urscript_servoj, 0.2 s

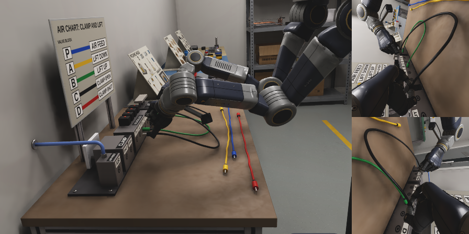R joints -22 36 26 78 26 -75 -104, 629 -54 941, 65 1 -76, 3 100 3, 3, tips 18 33 107, 18 57 109, 6 45 62, -10 43 55, -22 42 50. L joints -19 42 45 76 22 -89 -121, 630 154 939, 63 -1 -77, -2 100 -3, 3, tips 18 -33 107, 18 -57 108, 6 -45 63, -10 -43 56, -22 -42 51. Torso joints 619. Base. Camera 426 1006 1282, 14 -94 -32, -99 -11 -9
servoj([-0.3845, 0.6274, 0.4479, 1.3547, 0.4601, -1.3175, -1.8232]) # right
rq_move(247) # right
set_thumb([0.018, 0.033, 0.107]) # right
set_index([0.018, 0.057, 0.109]) # right
set_middle([0.006, 0.045, 0.062]) # right
set_ring([-0.010, 0.043, 0.055]) # right
set_little([-0.022, 0.042, 0.050]) # right
servoj([-0.3314, 0.7347, 0.7826, 1.3220, 0.3763, -1.5504, -2.1177]) # left
rq_move(247) # left
set_thumb([0.018, -0.033, 0.107]) # left
set_index([0.018, -0.057, 0.108]) # left
set_middle([0.006, -0.045, 0.063]) # left
set_ring([-0.010, -0.043, 0.056]) # left
set_little([-0.022, -0.042, 0.051]) # left
set_torso([0.619])
set_base([0.000, 0.000, 0.0000])

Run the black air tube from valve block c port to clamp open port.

servoj([-0.3718, 0.6802, 0.4692, 1.2396, 0.4799, -1.2987, -1.9188]) # right
rq_move(255) # right
set_thumb([0.020, 0.051, 0.095]) # right
set_index([0.023, 0.039, 0.095]) # right
set_middle([0.007, 0.045, 0.063]) # right
set_ring([-0.010, 0.044, 0.055]) # right
set_little([-0.021, 0.042, 0.051]) # right
servoj([-0.2831, 0.7767, 0.7660, 1.2074, 0.3860, -1.5320, -2.1821]) # left
rq_move(255) # left
set_thumb([0.020, -0.053, 0.095]) # left
set_index([0.023, -0.039, 0.096]) # left
set_middle([0.006, -0.046, 0.063]) # left
set_little([-0.021, -0.041, 0.051]) # left
